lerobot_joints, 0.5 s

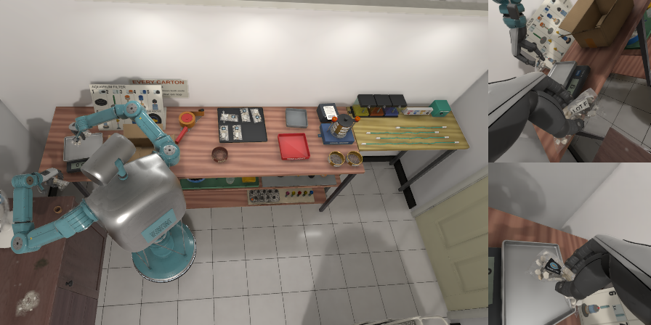R joints 102 9 -110 72 70 -52 63, 610 -2 161, 0 0 -100, 98 22 0, 18, tips 15 25 124, 21 58 126, 4 58 126. L joints 40 54 -29 112 82 -77 -25, 441 235 147, 0 0 -100, -45 89 0, 24, tips 16 -25 124, 21 -62 125, 4 -64 125. Torso joints 358. Base. Camera -668 135 1734, 29 -40 -87, -70 -71 10
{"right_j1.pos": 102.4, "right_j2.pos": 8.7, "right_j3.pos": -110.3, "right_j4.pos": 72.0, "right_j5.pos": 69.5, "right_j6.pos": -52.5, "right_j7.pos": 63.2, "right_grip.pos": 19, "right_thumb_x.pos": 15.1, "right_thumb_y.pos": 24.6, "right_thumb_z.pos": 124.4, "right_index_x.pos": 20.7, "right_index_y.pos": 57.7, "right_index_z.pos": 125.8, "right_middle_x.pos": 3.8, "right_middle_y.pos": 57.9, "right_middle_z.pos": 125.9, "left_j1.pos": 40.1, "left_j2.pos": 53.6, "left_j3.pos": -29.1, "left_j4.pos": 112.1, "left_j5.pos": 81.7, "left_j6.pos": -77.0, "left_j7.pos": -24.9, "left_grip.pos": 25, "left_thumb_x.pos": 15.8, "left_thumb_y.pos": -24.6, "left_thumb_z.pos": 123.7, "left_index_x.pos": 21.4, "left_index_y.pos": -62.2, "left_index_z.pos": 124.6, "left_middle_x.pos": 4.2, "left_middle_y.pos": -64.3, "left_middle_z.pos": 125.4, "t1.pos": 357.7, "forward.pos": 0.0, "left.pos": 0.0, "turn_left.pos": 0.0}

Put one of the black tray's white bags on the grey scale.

{"right_j1.pos": 92.1, "right_j2.pos": -1.7, "right_j3.pos": -113.7, "right_j4.pos": 55.7, "right_j5.pos": 64.5, "right_j6.pos": -48.2, "right_j7.pos": 67.7, "right_grip.pos": 4, "right_thumb_x.pos": 15.8, "right_thumb_y.pos": 32.6, "right_thumb_z.pos": 123.0, "right_index_x.pos": 20.4, "right_index_y.pos": 51.8, "right_index_z.pos": 123.9, "right_middle_x.pos": 4.0, "right_middle_y.pos": 54.9, "right_middle_z.pos": 124.4, "left_j1.pos": 39.2, "left_j2.pos": 53.7, "left_j3.pos": -29.2, "left_j4.pos": 111.9, "left_j5.pos": 81.2, "left_j6.pos": -76.1, "left_j7.pos": -25.6, "left_grip.pos": 9, "left_thumb_x.pos": 15.8, "left_thumb_y.pos": -29.9, "left_thumb_z.pos": 122.7, "left_index_x.pos": 21.3, "left_index_y.pos": -59.7, "left_index_z.pos": 123.8, "left_middle_x.pos": 4.2, "left_middle_y.pos": -62.2, "left_middle_z.pos": 124.9, "t1.pos": 357.9, "forward.pos": 0.0, "left.pos": -0.1, "turn_left.pos": 0.0}
